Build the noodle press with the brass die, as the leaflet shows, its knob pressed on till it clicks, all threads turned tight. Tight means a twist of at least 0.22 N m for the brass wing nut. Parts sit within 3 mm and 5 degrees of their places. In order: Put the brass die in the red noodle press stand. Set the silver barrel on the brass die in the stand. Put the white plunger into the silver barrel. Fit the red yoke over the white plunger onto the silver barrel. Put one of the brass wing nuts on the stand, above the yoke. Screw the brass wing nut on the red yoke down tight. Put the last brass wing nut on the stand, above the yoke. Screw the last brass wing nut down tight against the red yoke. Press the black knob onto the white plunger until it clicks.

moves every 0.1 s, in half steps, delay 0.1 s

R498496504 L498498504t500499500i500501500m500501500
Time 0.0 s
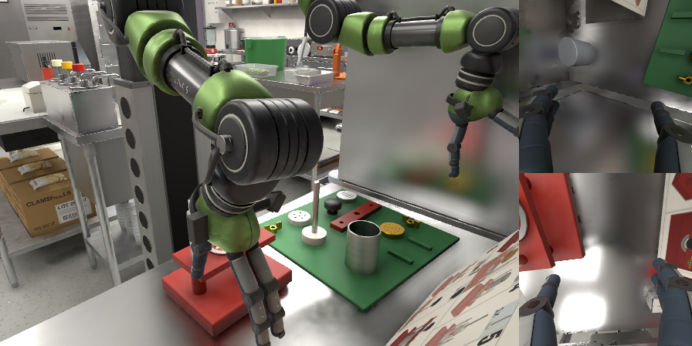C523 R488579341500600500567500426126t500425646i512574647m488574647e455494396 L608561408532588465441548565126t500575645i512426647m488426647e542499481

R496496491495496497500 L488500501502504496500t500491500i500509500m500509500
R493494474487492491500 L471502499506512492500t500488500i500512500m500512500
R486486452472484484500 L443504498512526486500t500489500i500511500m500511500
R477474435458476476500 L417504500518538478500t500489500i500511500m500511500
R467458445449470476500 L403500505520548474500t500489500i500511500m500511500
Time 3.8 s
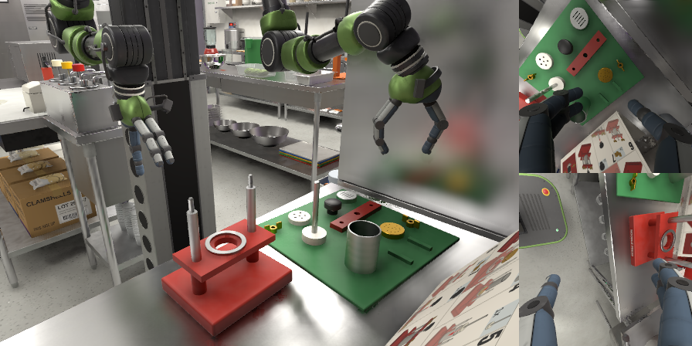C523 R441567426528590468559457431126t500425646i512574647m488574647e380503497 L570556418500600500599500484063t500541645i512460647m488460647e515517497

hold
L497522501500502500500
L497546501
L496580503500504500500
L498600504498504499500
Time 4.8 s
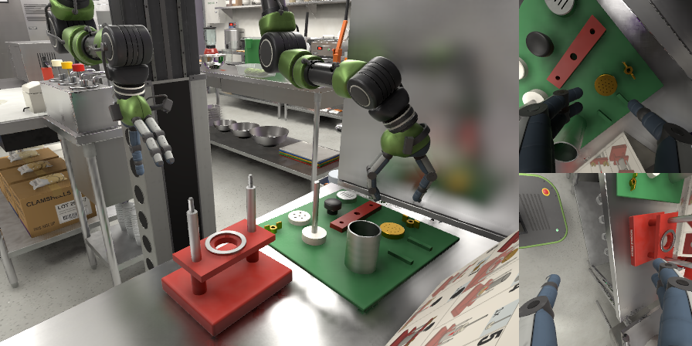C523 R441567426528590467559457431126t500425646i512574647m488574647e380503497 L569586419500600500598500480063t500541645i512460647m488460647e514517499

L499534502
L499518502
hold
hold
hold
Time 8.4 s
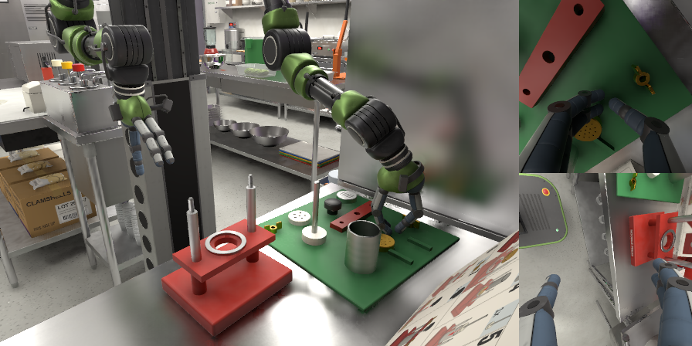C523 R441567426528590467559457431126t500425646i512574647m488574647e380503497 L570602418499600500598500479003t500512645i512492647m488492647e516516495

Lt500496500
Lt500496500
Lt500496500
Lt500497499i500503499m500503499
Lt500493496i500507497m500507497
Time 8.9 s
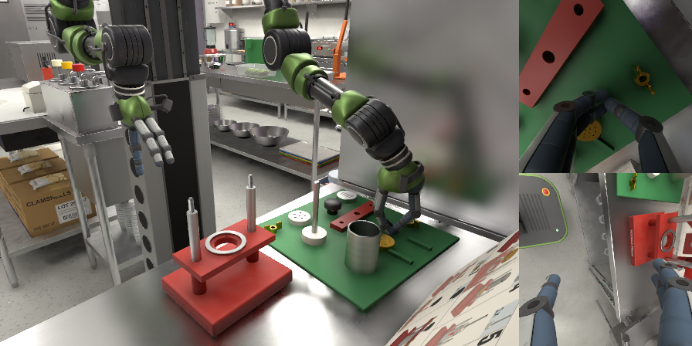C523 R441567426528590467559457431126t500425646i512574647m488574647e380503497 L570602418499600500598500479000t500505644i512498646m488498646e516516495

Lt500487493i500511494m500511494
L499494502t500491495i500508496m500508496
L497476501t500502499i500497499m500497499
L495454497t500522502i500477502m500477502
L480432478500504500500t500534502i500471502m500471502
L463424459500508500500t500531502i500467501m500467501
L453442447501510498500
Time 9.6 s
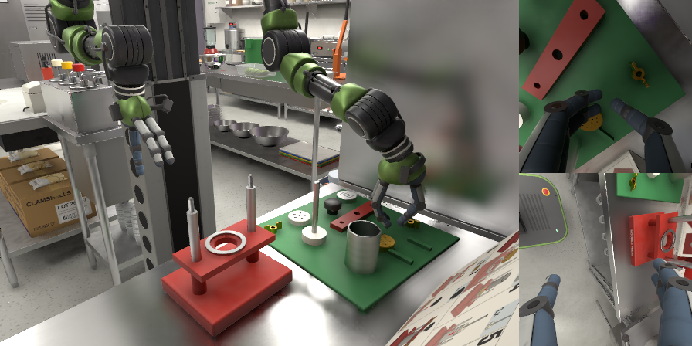C523 R441567426528590467559457431126t500425646i512574647m488574647e380503497 L568594416500600499598500478035t500529646i512477647m488477647e514516496

L454468450501510498500
L466496465
L481512479
hold
L497508501
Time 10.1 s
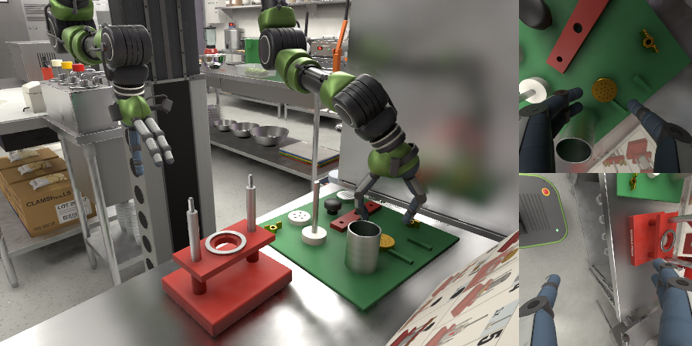C523 R441567426528590468559457431126t500425646i512574647m488574647e380503497 L561590408500600500596500473063t500540646i512460647m488460647e513515491

hold
hold
hold
hold
L500514500
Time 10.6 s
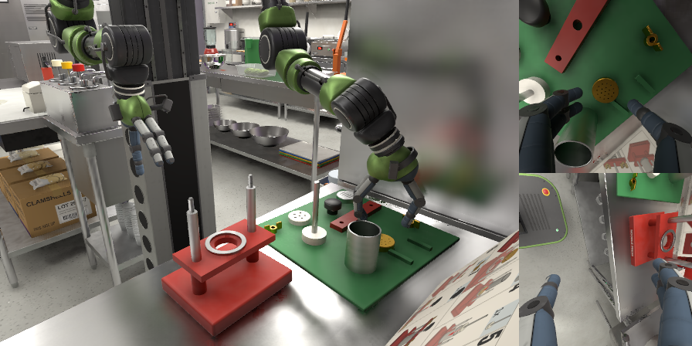C523 R441567426528590467559457431126t500425646i512574647m488574647e380503497 L561590408500600500596500473063t500541646i512460647m488460647e513515491

L499530502
L499546502
L499552502
L499546502t500495500i500504500m500504500
L499534502t500499500i500502500m500502500
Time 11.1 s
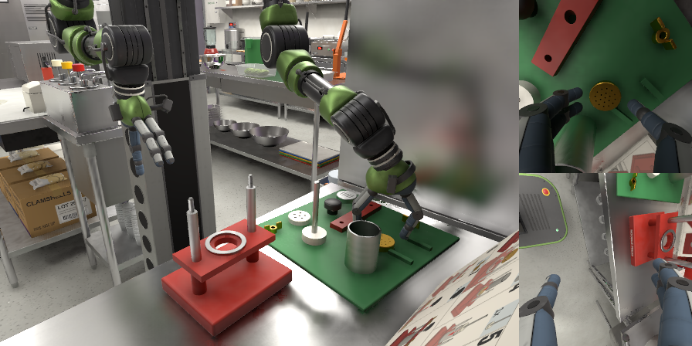C523 R441567426528590467559457431126t500425646i512574647m488574647e380503497 L561599408500600500596500473062t500540646i512460647m488461647e515513488

L499518502t500494499i500505500m500505500
Lt500501500i500501500m500500499
Li500499500m500499500
Lt500496500i500504500m500504500
Lt500495500i500505500
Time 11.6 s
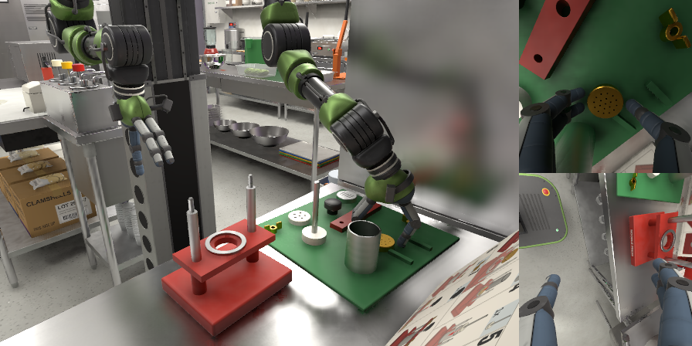C523 R441567426528590467559457431126t500425646i512574647m488574647e380503497 L560602407500600500596500473054t500536646i512464647m488464646e515512487

Lt500495500m500505500
Lt500495500i500505500m500505500
Lt500499500i500505500m500505500
Lt500501500i500505500m500505500
Lt500496499i500502499m500502499
Lt500488498i500506499m500505499
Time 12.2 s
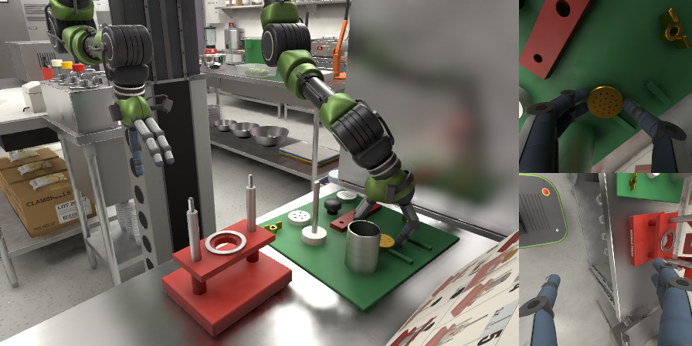C523 R441567426528590467559457431126t500425646i512574647m488574647e380503497 L560602408500600500596500473045t500532645i512470647m488469646e515513487

Lt500481495i500510497m500510497
Lt500482495i500512497m500512497
Lt500483495i500513497m500513497
Li500514497
Lm500514497
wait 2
L499474502
L497448501500502500500
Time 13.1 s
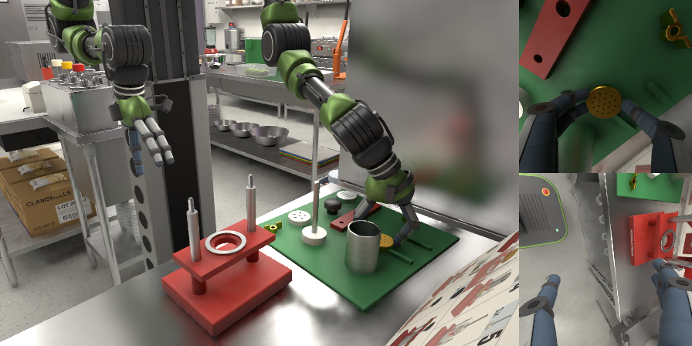C523 R441567426528590467559457431126t500425646i512574647m488574647e380503497 L561602408500600500596500473043t500530645i512470647m488469646e515513487

L487414495500514500500
L473390491500530500500
L454378485500542500500
L438378482500548500500
L421390473500552500500
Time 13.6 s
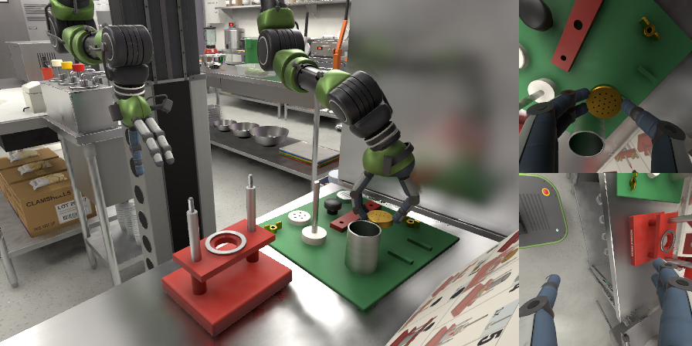C523 R441567426528590467559457431126t500425646i512574647m488574647e380503497 L555582405500600500590500457043t500530645i512470647m488469646e510517495

L408400469502554501500
L399410464500554500500
L393416463500552500500
L389424462499552502500
L386430460501552503500
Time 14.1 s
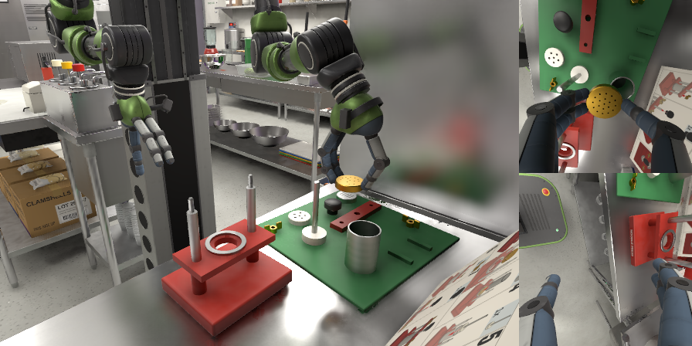C523 R441567426528590468559457431126t500425646i512574647m488574647e380503497 L535561398501600500566499425043t500530645i512470647m488469646e505517495

L383438461501552503500
L380442459500552500500
L378450458500552500500
L376456457499552502500
L374468456499546502500
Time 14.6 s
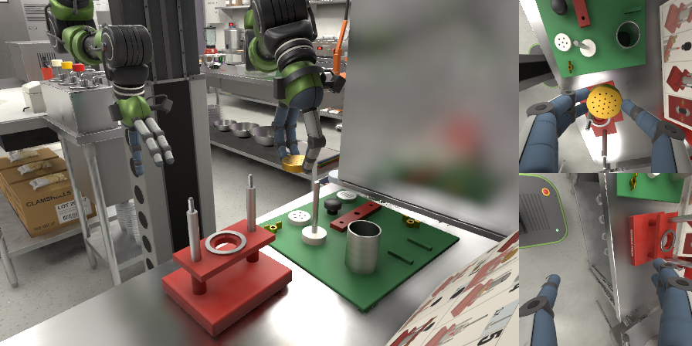C523 R441567426528590467559457431126t500425646i512574647m488574647e380503497 L509549388501600500532500405043t500530645i512470647m488469646e500514488

L375478459499540502500
L390496464500530500500
L412510471499522502500
L446520483499514502500
L471522494499508502500
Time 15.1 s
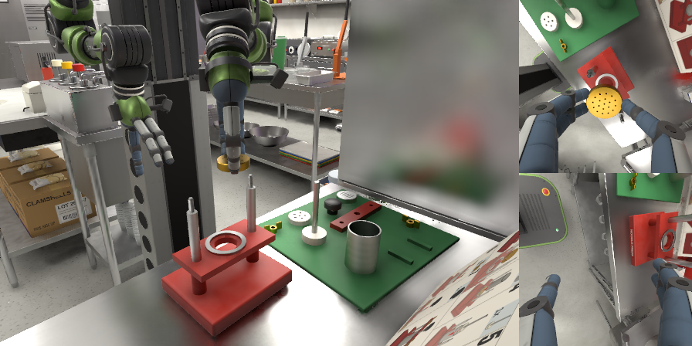C523 R441567426528590468559457431126t500425646i512574647m488574647e380503497 L484548379501600501506500400043t500530645i512470647m488469646e493511481

L491514500
hold
hold
hold
L502514501
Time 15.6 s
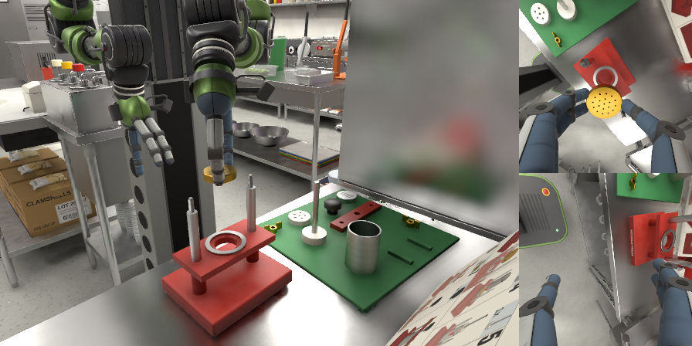C523 R441567426528590468559457431126t500425646i512574647m488574647e380503497 L483550379500600500504500400043t500530645i512470647m488469646e493511481

L504536500500502500500
L505566503
L503584504
L503590504
L500584504
